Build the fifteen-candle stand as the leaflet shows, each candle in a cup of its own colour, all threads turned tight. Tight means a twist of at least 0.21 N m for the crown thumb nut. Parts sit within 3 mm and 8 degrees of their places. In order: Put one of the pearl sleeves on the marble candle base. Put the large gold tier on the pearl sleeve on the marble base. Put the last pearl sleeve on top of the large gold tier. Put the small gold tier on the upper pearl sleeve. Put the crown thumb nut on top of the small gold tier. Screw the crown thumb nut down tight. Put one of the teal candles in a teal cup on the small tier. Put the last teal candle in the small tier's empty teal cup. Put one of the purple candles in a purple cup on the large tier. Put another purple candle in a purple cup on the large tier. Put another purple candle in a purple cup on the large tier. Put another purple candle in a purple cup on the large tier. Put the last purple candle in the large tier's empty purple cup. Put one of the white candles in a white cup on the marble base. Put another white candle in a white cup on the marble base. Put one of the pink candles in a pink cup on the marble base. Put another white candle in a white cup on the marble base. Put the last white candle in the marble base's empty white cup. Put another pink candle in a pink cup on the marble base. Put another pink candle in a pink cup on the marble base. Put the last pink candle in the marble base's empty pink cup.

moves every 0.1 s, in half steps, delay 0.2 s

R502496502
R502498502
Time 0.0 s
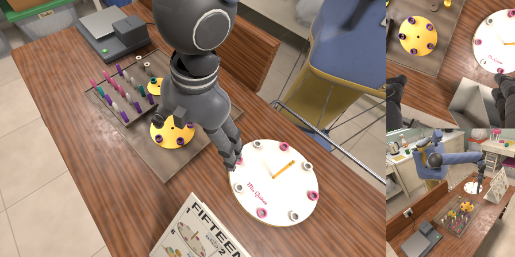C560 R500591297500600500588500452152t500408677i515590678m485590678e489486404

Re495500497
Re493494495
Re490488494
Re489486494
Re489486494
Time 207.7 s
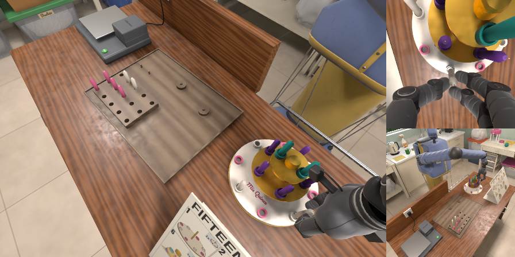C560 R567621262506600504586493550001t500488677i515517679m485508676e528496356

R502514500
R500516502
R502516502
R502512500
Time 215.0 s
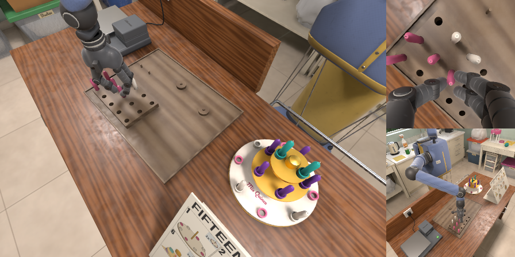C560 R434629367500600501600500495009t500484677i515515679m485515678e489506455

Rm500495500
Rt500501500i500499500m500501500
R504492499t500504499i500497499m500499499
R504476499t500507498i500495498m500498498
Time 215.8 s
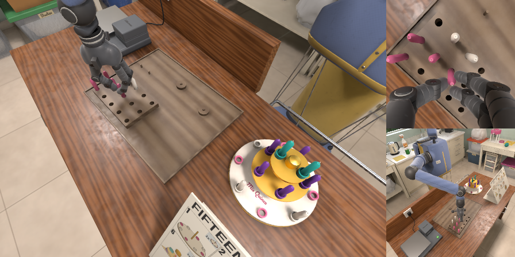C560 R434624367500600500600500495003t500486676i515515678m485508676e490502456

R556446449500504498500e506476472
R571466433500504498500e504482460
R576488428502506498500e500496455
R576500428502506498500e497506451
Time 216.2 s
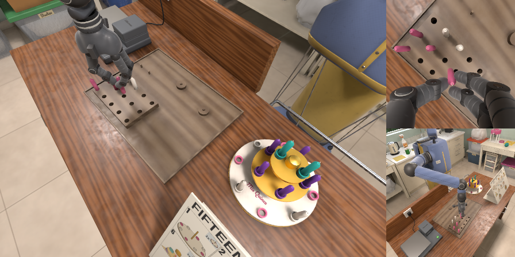C560 R442612359500600500600500493003t500486676i515515678m485507676e492496452

R578502425500504498500e497508451
R580502427500504498500e499508449
R578502427500506498500e501508447
R578502427500506498500e500510445
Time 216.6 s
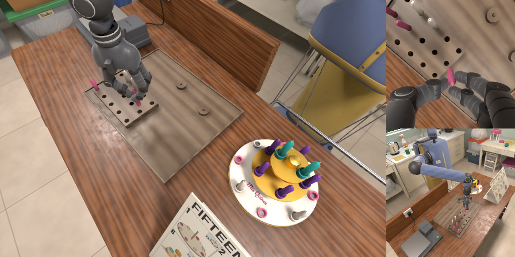C560 R459612343501600500599499489003t500486676i515515678m485507676e492496441

R578500427500506498500e502510442
R578502427500504498500e503510440
R578504427500504498500e505512438
R578504427500506498500e507512437
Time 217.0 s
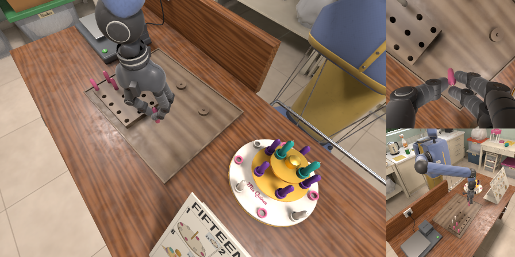C560 R475613327502600500599498485003t500486676i515515678m485507676e493497428

R578502427500506498500e510510434
R578502427500504498500
R578502427500504498500e521496428
R578502427500506498500e529482426
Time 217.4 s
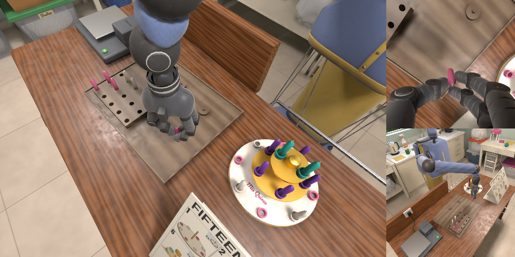C560 R492614311503600500598497481003t500486676i515515678m485507676e495498414

R578502427498506498500e528492424
R578502425498506498500
R576502428
R576502428500504498500
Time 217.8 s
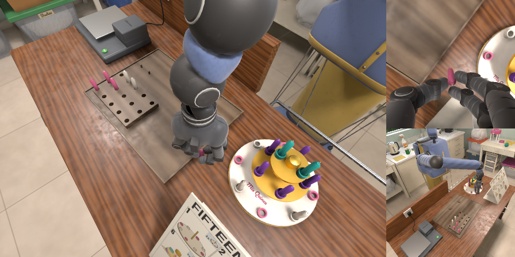C560 R508615295504600500597496477003t500486676i515515678m485507676e502496397

R578504427500506498500e532516421
R580502425500506500500
R578502427500506500500
R577504430
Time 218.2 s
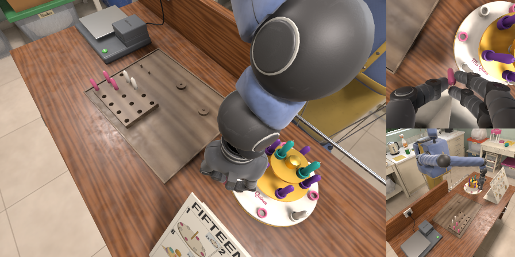C560 R524616279505600500596495473003t500486676i515515678m485507676e509498381

R571504433498504498500
R556502449498504498500e532512448
R539500465
R520496481498502500500
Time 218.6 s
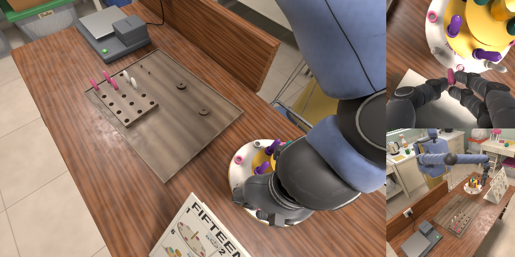C560 R540618264506600500595494470003t500486676i515515678m485507676e517501367

Rt500503499i500493498
hold
hold
hold
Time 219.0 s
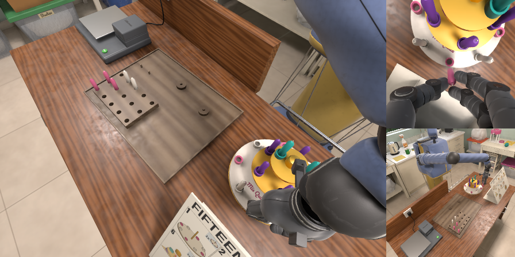C560 R543618260506600499595494469003t500486676i515515678m485507676e518502365

hold
hold
R502500502
hold
hold
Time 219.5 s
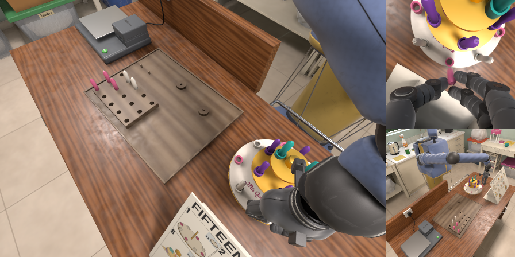C560 R543618261506600499595494469003t500485676i515515678m485507676e518502365

hold
R508502517500500502500
R513508530
R509512523500500502500
R504514507
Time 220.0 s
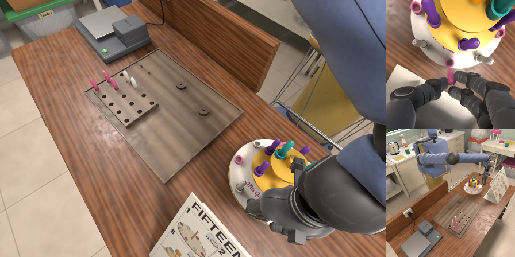C560 R544619263505600499595495469003t500485676i515515678m485507676e516502367

R504516501
R504514499
R502514500
R502514500
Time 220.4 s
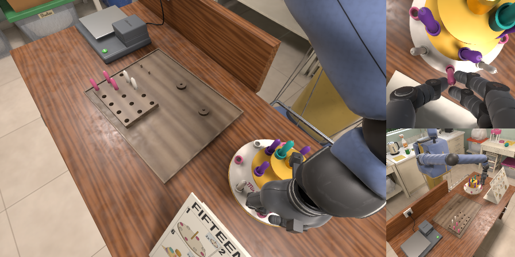C560 R545622265505600499595495469003t500485676i515515678m485507676e516504367

R502516500
R502516500
hold
hold
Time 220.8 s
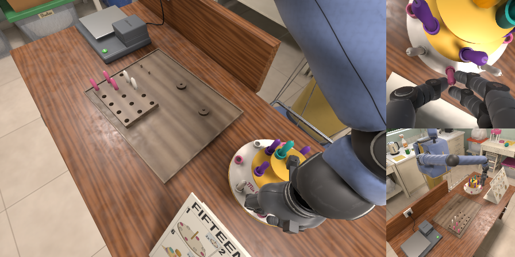C560 R545626265505600499595495469003t500485676i515515678m485507676e515506366

hold
Rt500503499i500494498
Rt500501500i500498499
Rt500499500i500501500m500501500
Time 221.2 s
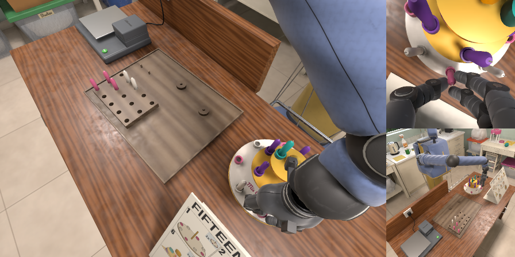C560 R545626265505600499595495469003t500485676i515515678m485507676e515507366

Rt500498500i500502500m500503500
Rt500496500i500503500m500504500
R502496500t500495500i500504500m500505500
R502492500t500494500i500506500m500511501
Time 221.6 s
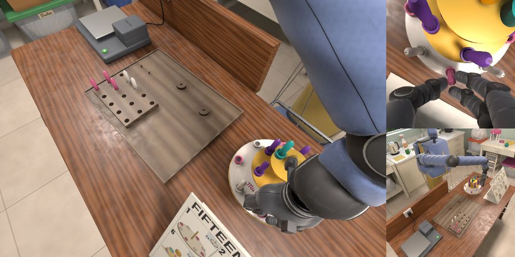C560 R545626265505600499595495469007t500484676i515517679m485508676e515507366

R502484500i500504500m500510502
R501468504m500508501
R492452512t500499500m500504501
R474446530500498502500e489462535
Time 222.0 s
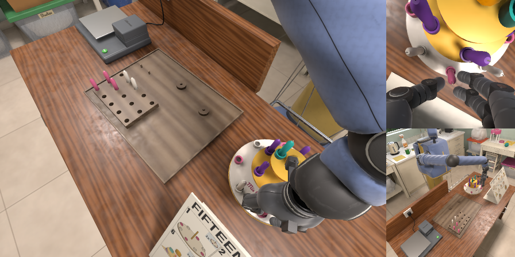C560 R545624265505600499595495469020t500477677i515522679m485519677e515505367

R454450551500496502500e479462554
R441466566500496500500m500501500e466476569
R435488576500496500500e461490574
R431498577502496500500e463494574
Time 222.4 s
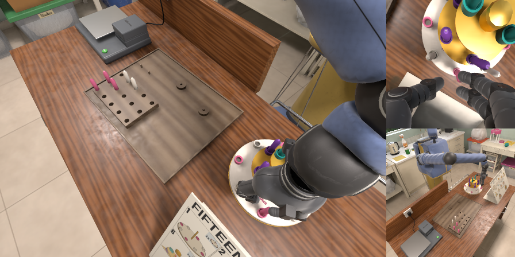C560 R537614273503600499596496471022t500477677i515522679m485521678e510497379

R433502576502494500500e465496573
R435502576500494502500
R435502576500496502500
R433502576502496502500
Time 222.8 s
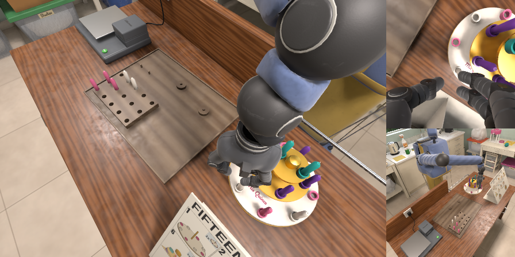C560 R522614290504600499597496475023t500477677i515522679m485522678e502495397

R431502577502496502500e477498571
R432502574500496502500e479496574
R432502574500496502500e481500572
R433502576500494502500e483504571
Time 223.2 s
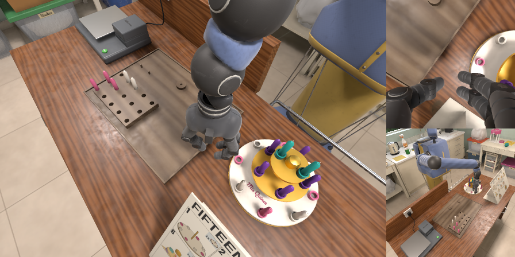C560 R507615307503600499597497477023t500477677i515522679m485522678e497494414

R433502576e486504567
R433502576502496500500e488504568
R434502574502494502500e490504566
R432502574500494502500e492504565
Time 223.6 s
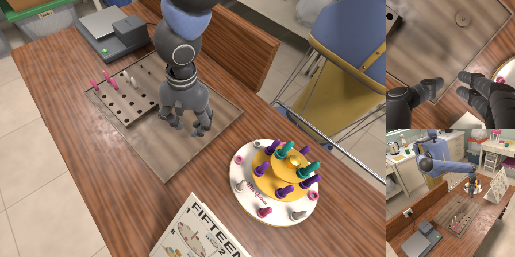C560 R492616324502600499598498481023t500477677i515522679m485522678e494494430

R433502576500496502500
R433500576500496502500
R433502576500496502500
R432502574500496502500e498506556
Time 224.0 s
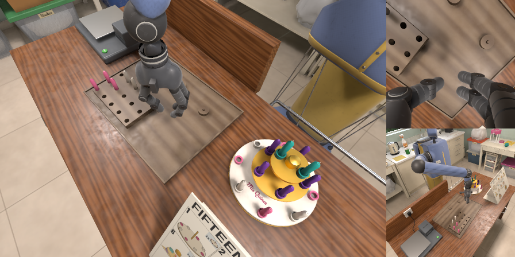C560 R476617341502600499599498485023t500477677i515522679m485522678e492495445

R433502576500494502500e501502551
R432500574
R433500576500496502500
R436502573503496503500
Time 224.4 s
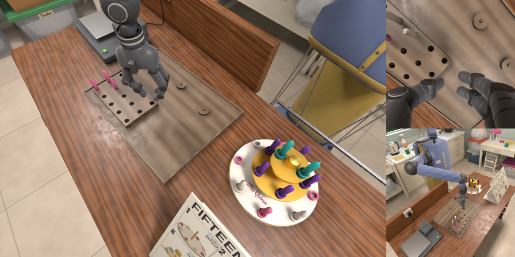C560 R461618358501600499599499489023t500477677i515522679m485522678e493496458

R439502569503496503500e501506534
R454500553500496502500e501504524
R469498536
R485498518
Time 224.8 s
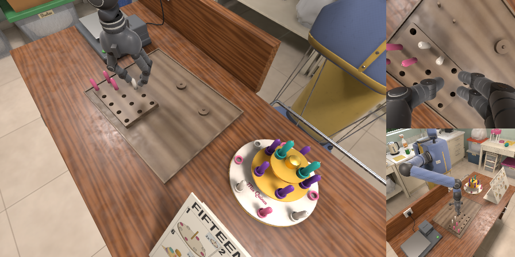C560 R447619373500600500600500492023t500477677i515522679m485522678e493497467

hold
R502496500
hold
hold
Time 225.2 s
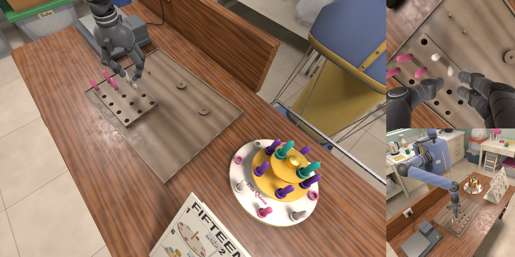C560 R444619377500600500600500492023t500477677i515522679m485522678e493497468

hold
R502518500
R502540500t500504500i500494499m500496500
R502546500t500505500m500495500e487540497
R502534500t500505500i500494500e484552503
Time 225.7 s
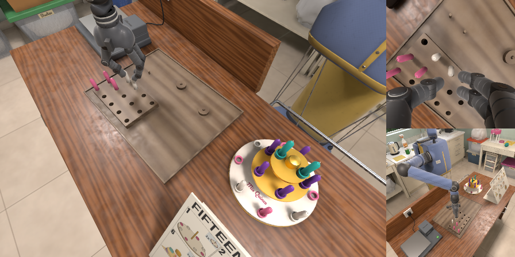C560 R444622377500600500600500492023t500477677i515522679m485522678e492500468

R502516500t500505500i500495500m500495500
Rt500505500i500495500m500495500
Rt500505500i500494500m500495500
Rt500499500i500500499m500495500
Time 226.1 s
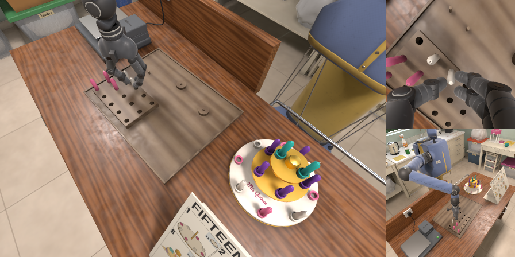C560 R443629377500600500600500492010t500483677i515515678m485516678e491506469

Ri500500499m500495500
Rm500495500
Rt500503499i500498499m500500499
R504494499t500506498i500495499m500499499
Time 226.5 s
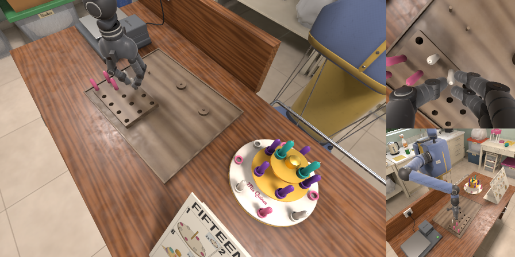C560 R443629377500600500600500492008t500483677i515516678m485510678e491506469

R504478499t500508497i500494498m500498498
R504458499t500506498m500498499
R508440498500498500500i500493497
R515428493500496500500e511464495
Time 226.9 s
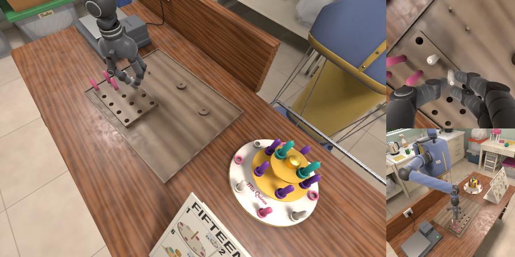C560 R444626377500600500600500492003t500486676i515515678m485508677e491504469

R535422480502492500500e517446486
R559422469502486500500i500493498e517446482
R577434458502482500500e513458483
R584448455502480500500e510468479
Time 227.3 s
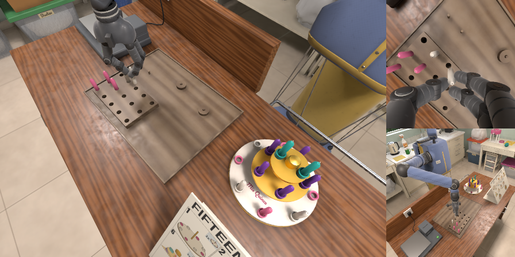C560 R449611374500600500600500497003t500486676i515515678m485507676e495493469

R590464453502478500500e507476474
R596470450502476498500e506478470
R597476450502476498500e504480464
R597480448502478498500e504482462
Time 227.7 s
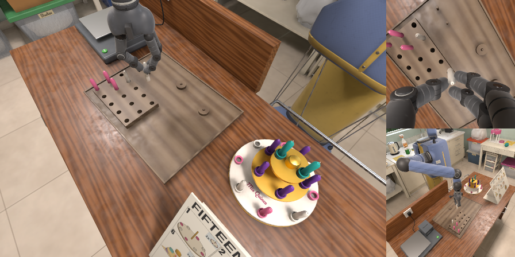C560 R467601364499600501599501513003t500486676i515515679m485507676e497486464

R597480448502478498500e504484460
R597482448502476498500e505484456
R597484448502476498500e506484452
R597486448502476498500e505486450
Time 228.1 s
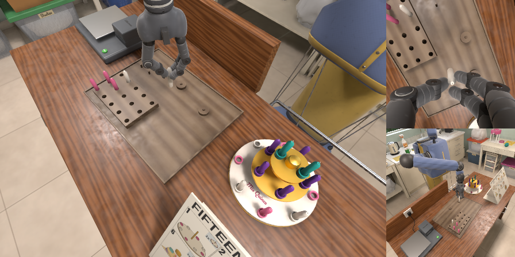C560 R488597353499600502595500530003t500486676i515515679m485507676e499481454

R597486450500476498500e507486447
R597484450500478498500e508484445
R596484450501478496500e511484440
R597484448501476496500e513486438
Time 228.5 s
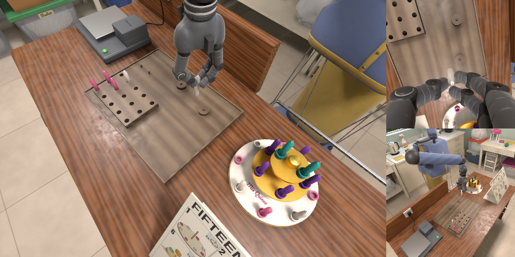C560 R508595342499600502589500546003t500486676i515515679m485507676e501476442

R595486448500476498500e514488435
R595484448500478498500e518486433
R597484448502478498500e521486430
R597486448502476498500e523488429
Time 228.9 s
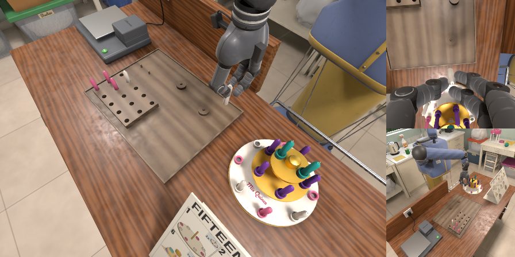C560 R529592330500600503579498561003t500486676i515515679m485507676e505471427

R597486448500476498500e525488429
R596484450500476498500e528488430
R596486450500476498500e531490428
R597490448502478498500t500503499i500492497e535492425
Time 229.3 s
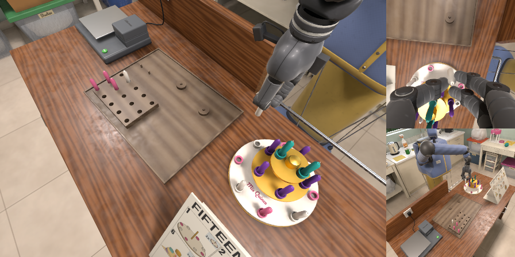C560 R549589319500600504567497574003t500486676i515515679m485507676e512467410

R597496448502478498500e536496422
R595506448500476498500e534504423
R594522451500478498500e533512419
R588538454499480496500e531522417
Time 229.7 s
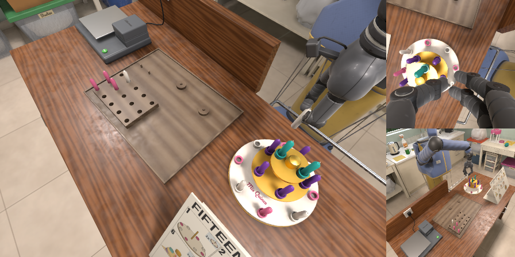C560 R570588308500600505553496585003t500486676i515515678m485507676e521466392

R577558458499482496500
R564574467500484498500
R546588478500488498500
R530590485
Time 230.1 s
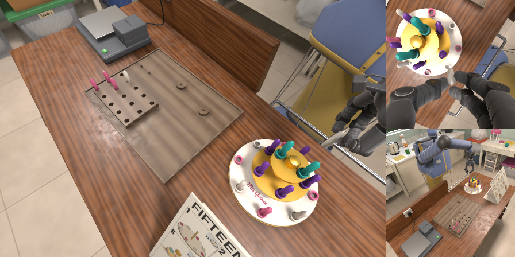C560 R587598298501600505540495592003t500486676i515515678m485507676e528472374

R515574493498498500500
R508552498498498500500e496532480
R504524501
hold
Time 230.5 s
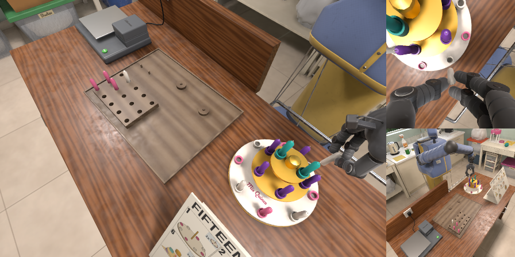C560 R593616295501600506535494593003t500486676i515515678m485507676e528482364

hold
R481504508498500500500
R465510516496500499500
R474512514
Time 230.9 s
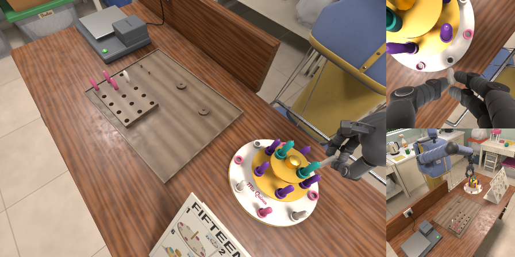C560 R593618295501600505535495593003t500486676i515515678m485507676e527483365

R493514506498500500500
R504514499
R503512497
R502512498
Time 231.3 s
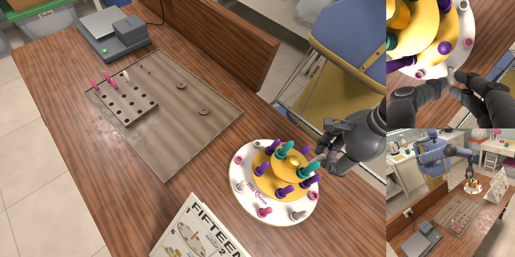C560 R588621298501600503535497594003t500486676i515515678m485507676e524485368

R502514500
R502518502
R502516500
R504510499
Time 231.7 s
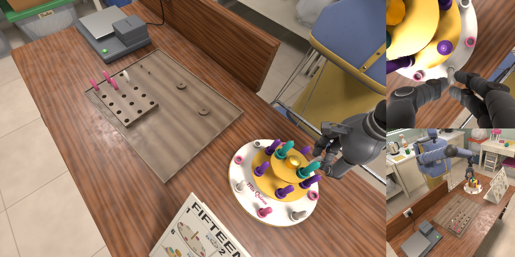C560 R588625298501600503535497594003t500486676i515515678m485507676e523488367

hold
hold
hold
R502500500t500502500i500496499
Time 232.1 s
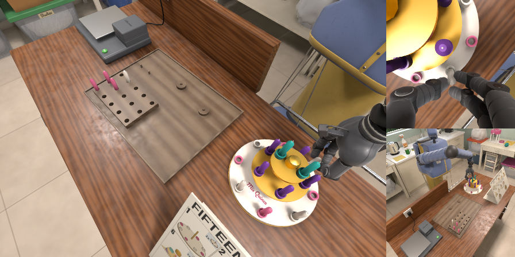C560 R588626298501600503535497594003t500486676i515515678m485507676e523489366

R502498500t500501500i500500501
Rt500499500i500502500m500502500
Rt500497499i500503499m500503500
Rt500496499i500503499m500505500
R502498500t500492500i500507500m500511501
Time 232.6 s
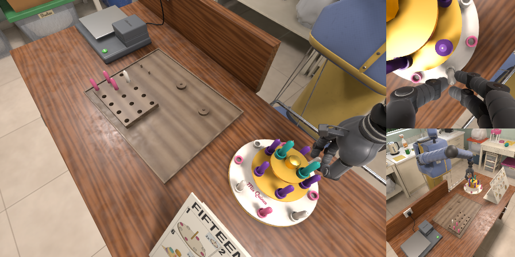C560 R588626297501600503535497594005t500484677i515517679m485508676e523489366

R502492500t500494500i500505500m500511501
R502484500i500503500m500508501
R500468502t500499500m500504501
R498448502m500502501e505464521
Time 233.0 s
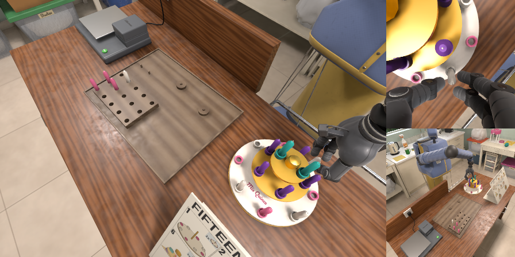C560 R588625297501600503535497594021t500477676i515522678m485519677e523488367

R491426506e504448536
R480410513m500501500
R462410523
R444422533
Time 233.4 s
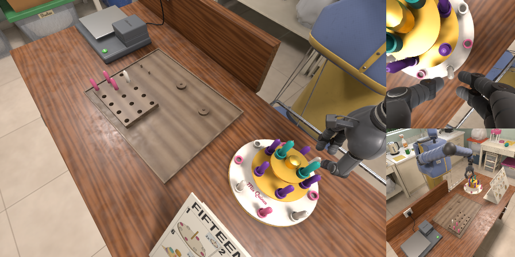C560 R586613299501600503535497594023t500477676i515522678m485521678e523477375

R429442542
R421458548e470474587
R415478552e468484585
R413492552500500502500e467496581
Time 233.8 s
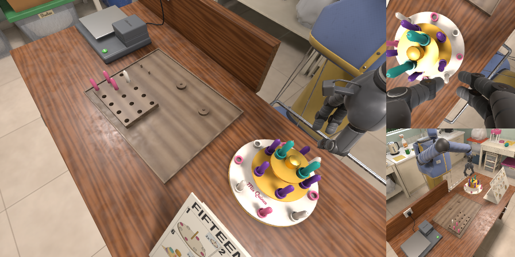C560 R573598307501600502535497594023t500477676i515522678m485522678e518469393

R413502552e466506577
R413508552e465512575
R413514552e465516575
R413516550e471516572
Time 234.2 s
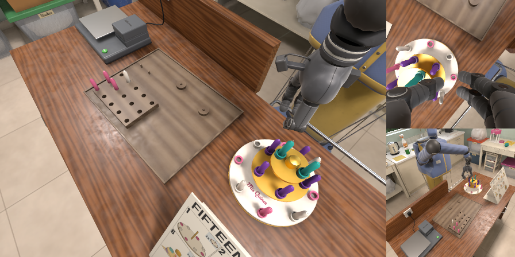C560 R553597318501600502535498594023t500477676i515522678m485522678e510470411

R413516550e473516572
R413514552500498502500e475516571
R415514552e477518571
R415514552498500502500e481518570
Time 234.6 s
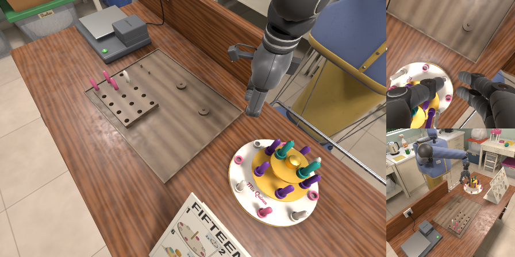C560 R533601330501600502535498594023t500477676i515522678m485522678e504473427

R415516552e484518567
R413514550e485520563
R413514550e486522558
R413514552e488520558
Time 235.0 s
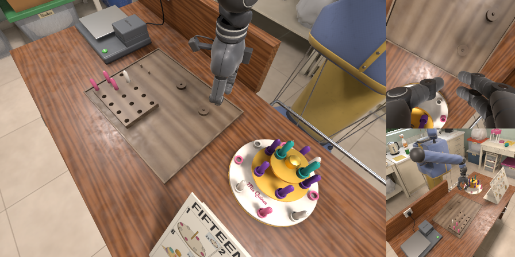C560 R514604342501600501534499594023t500477676i515522678m485522678e501477442

R413514552e490520556
R413514552e491520551
R413516552500500502500e492520547
R413514550498500502500e485540552
